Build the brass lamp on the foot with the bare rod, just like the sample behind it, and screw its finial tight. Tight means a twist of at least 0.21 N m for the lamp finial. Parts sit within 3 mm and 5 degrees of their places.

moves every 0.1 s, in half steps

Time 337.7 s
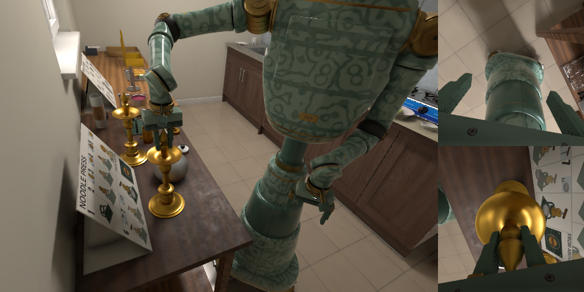C534 R464609403500600499406500467029e456531472 L588657384500600500406500533110e643590428

R501500498502624501500
R501500498502624501500
R501500498502624501500
R499500497502624501500
R499500497502624501500
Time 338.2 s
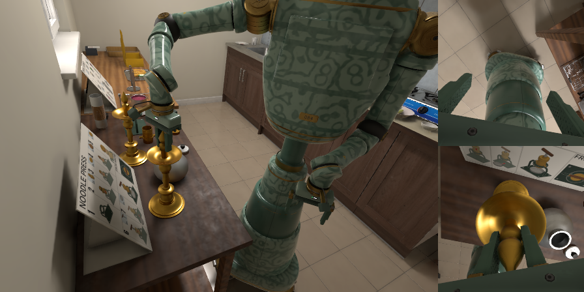C534 R464609403500600499421501562029e456531471 L588657383500600500406500533110e643590428

R499500497502624501500
R498500499502624501500e498492496
R498500499502624501500
R498500499502622501500
R498500499502616501500
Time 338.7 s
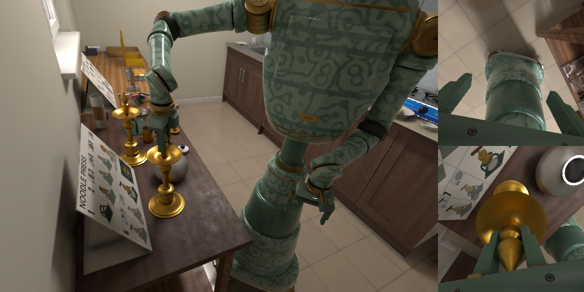C534 R464609402500600499532501595029e456530471 L588657383500600500406500533110e643590428

R498500499502580501500
R497500501502538501514
R499500502502512501500
hold
hold
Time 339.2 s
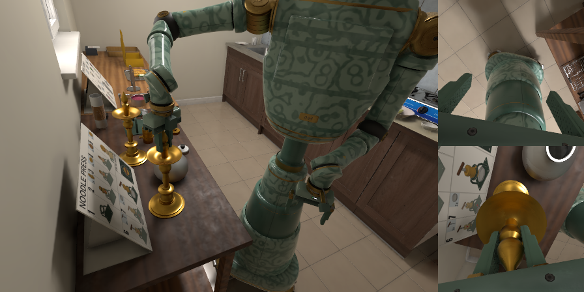C534 R464609402500600499557501582032e456530471 L588657383500600500406500533110e643590428

hold
R500498500
hold
hold
hold
R500500500500450500500
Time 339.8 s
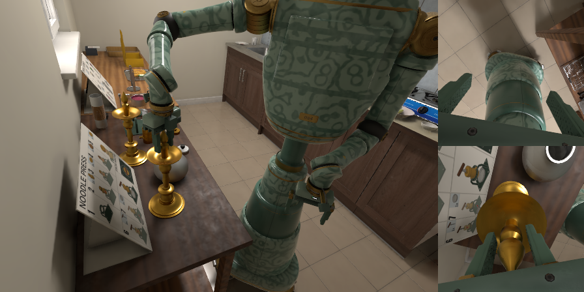C534 R464609402500600500556500583043e456530471 L588657383500600500406500533110e643590428

R500500500501400498500
R500500500501378498500
R500500500500378500500
R502500501500378500500
R502498501501378498500
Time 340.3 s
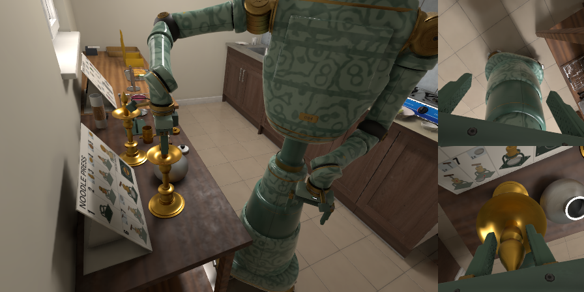C534 R464609402499600500460500591043e456531471 L588657383500600500406500533110e643590428

R502498501501376498500
R500500500501376498500
R500500500500378500500
R500500500500378500500
R500500500501378498500
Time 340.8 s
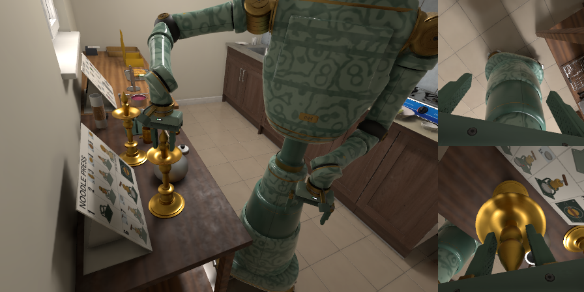C534 R464609402500600500401500515043e456531471 L588657383500600500406500533110e643590428

R502500501501376498500
R500498500500378500500
R500498500498376499500
R500500500501378498500e499496497
R502500501501378498500
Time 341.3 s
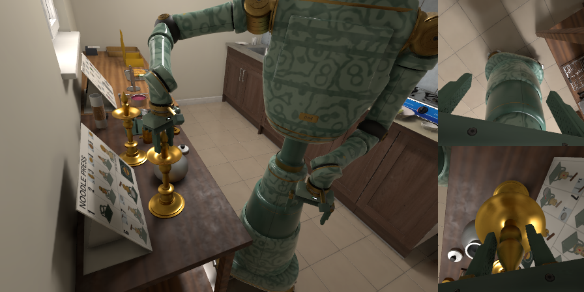C534 R464609402500600500454500411043e456531471 L588657383500600500406500533110e643590428

R500498500500378500500
R502500501500378500500
R500498500500376500500
R500498500499376497500
R500500500501378498500
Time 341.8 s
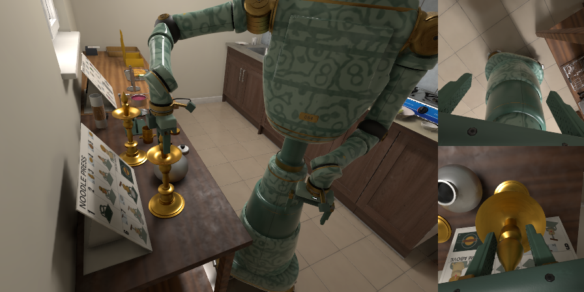C534 R464609402500600500560500420043e456532471 L588657383500600500406500533110e643590428

R500500500500384500500
R501500498500422500500
R502498501500462500481
R502500501500488500500
hold
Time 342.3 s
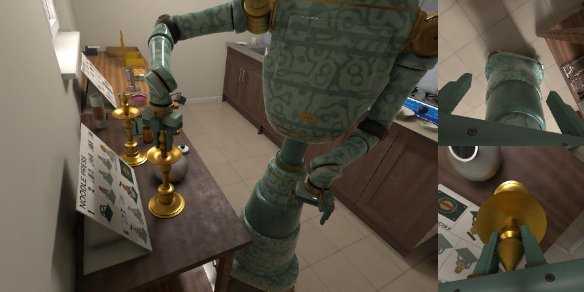C534 R464609402500600500595500468029e457532471 L588657383500600500406500533110e643590428

R502500501500500500500
R502500501500508500494
R502500501500550500500
R502500501499596502500
R502500501499618502500
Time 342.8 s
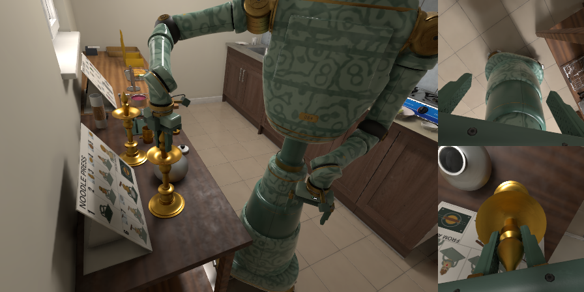C534 R463609402500600500578500437029e457532471 L588657383500600500406500533110e643590428

R502500501501622503500
R502500501501624503500
R503500499501622503500
R503500499501624503500
R503500499501624503500
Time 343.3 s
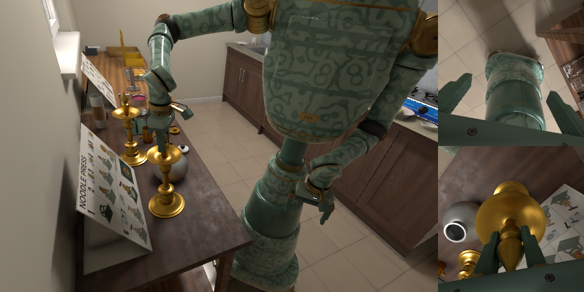C534 R463609402501600499478499403029e456532472 L588657383500600500406500533110e643590428

R503500499502622504500
R501500498503622502500
R501500498502624501500e498494492
R501500498502622501500
R501500498502624501500
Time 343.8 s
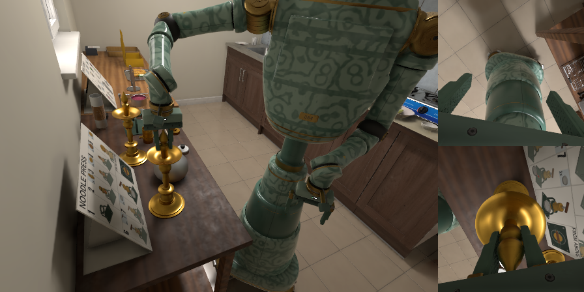C534 R464609403500600499406500467029e456531471 L588657384500600500406500533110e643590428

R501500498502624501500
R501500498502622501500
R499500497502622501500
R499500497502624501500
R499500497502622501500
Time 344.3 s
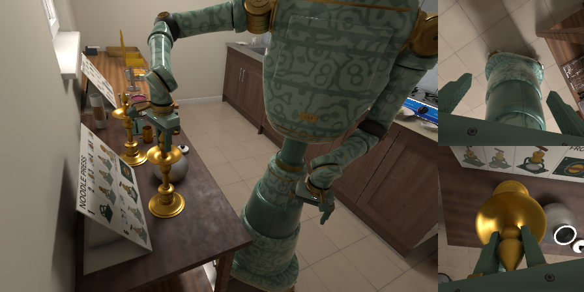C534 R464609402500600499438501578029e456530471 L588657383500600500406500533110e643590428

R499500497502622501500
R498500499502622501500
R498500499502624501500
R498500499502616501500
R498500499502580501500
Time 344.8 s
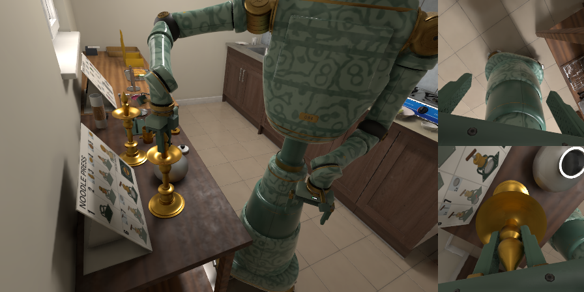C534 R464609402500600499532501595029e456530471 L588657383500600500406500533110e643590428

R500500500502538501514
hold
R500500500502502501500
hold
R499498502
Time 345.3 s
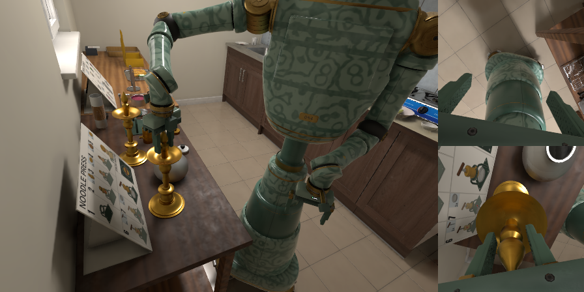C534 R464609402500600500557500582043e456530470 L588657383500600500406500533110e643590428

hold
hold
hold
R500500500500454500500
R502500501501410498500
